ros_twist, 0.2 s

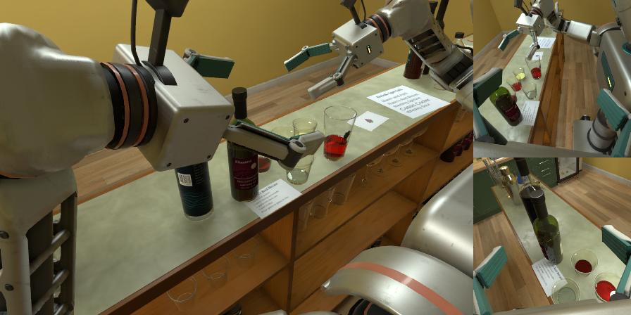R 494 6 296, 39 79 -47, 90 -42 3, 144. L 286 270 403, 17 -93 -34, -95 -6 -30, 144. Camera 28 495 568, 67 -45 -59, -59 -81 -5

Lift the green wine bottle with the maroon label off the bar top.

right_twist: {linear: {x: 0.042, y: 0.136, z: -0.160}, angular: {x: -0.01, y: 0.05, z: -0.19}}
right_gripper: {position: 0.144}
left_twist: {linear: {x: 0.000, y: 0.000, z: 0.000}, angular: {x: 0.00, y: 0.00, z: 0.00}}
left_gripper: {position: 0.144}
